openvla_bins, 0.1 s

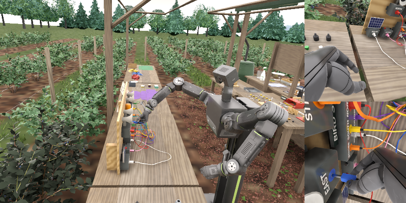R -122 162 1559, -63 39 -67, -1 86 51, 3, tips 13 28 105, 14 49 106, 5 38 52, -8 37 47, -18 36 43. L 292 375 1088, -3 35 94, 98 -17 9, 11, tips 13 -23 105, 13 -57 106, 5 -37 62, -9 -33 55, -18 -33 50. Base. Camera 1739, 5 -93 -35

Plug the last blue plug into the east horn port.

124 128 128 128 128 128 0 128 129 127 128 127 127 128 128 128 128 128 128 128 128 128 128 128 128 128 128 128 36 128 128 128 128 128 128 128 128 128 128 128 128 128 128 128 128 128 128
